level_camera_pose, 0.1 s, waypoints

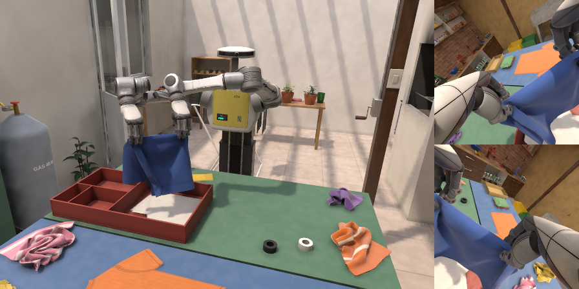R -317 417 1181, 0 100 0, 45 0 -89, 4, tips 17 42 133, 23 62 136, 5 62 136, -11 58 132. L -155 417 1262, 0 100 0, -45 0 89, 4, tips 18 -46 132, 24 -66 136, 6 -66 135, -11 -62 132. Base. Camera 1595, 1 34 94, 100 -2 0
R421604545500600500545500411004t500500500i500500500m500500500r500500500 L461604566500600500455500589004t500500500i500500500m500500500r500500500 B500500500

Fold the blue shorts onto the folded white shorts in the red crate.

R421604545500600500543500410000t503529486i499481492m500490495r500498499 L461604565500600500457500590000t502475488i498519493m500510496r500501499 B500500499
